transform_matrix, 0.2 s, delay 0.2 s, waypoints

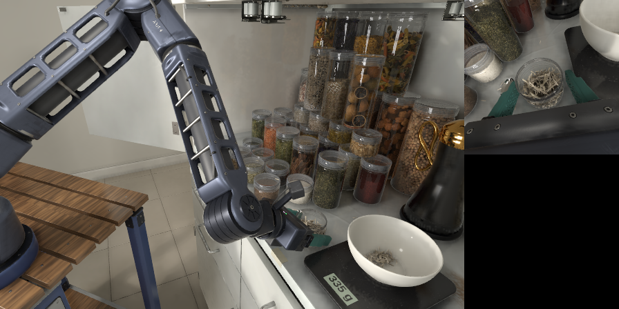R 803 208 27, 54 67 -50, 78 -63 0, 79. Camera 818 -293 453, -33 83 -46, 93 37 0
matrix: 0.319 0.776 0.544 0.803 0.390 -0.630 0.671 0.208 0.864 -0.002 -0.503 0.027; gripper: 0.079

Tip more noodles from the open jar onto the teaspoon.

matrix: 0.318 0.776 0.545 0.804 0.390 -0.631 0.671 0.210 0.864 -0.001 -0.503 0.026
